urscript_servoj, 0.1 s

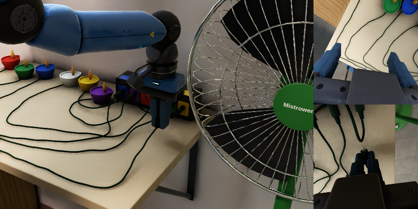R joints 45 6 76 0 -82 -21, 353 -487 48, 0 0 -100, -41 -91 0, 12. L joints -20 28 77 0 -105 20, 569 41 228, 0 0 -100, 0 -100 0, 94. Torso joints 805. Base. Camera -432 -538 505, 88 7 -46, 9 -100 2
servoj([0.7810, 0.1060, 1.3247, -0.0001, -1.4285, -0.3591]) # right
rq_move(223) # right
servoj([-0.3425, 0.4869, 1.3420, 0.0000, -1.8290, 0.3449]) # left
rq_move(0) # left
set_torso([0.805])
set_base([0.000, 0.000, 0.0000])

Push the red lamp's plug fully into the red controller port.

servoj([0.6679, 0.1097, 1.3377, 0.0070, -1.4297, -0.2468]) # right
rq_move(255) # right
servoj([-0.3424, 0.4880, 1.3398, 0.0002, -1.8280, 0.3448]) # left
set_base([0.000, 0.000, 0.0001])
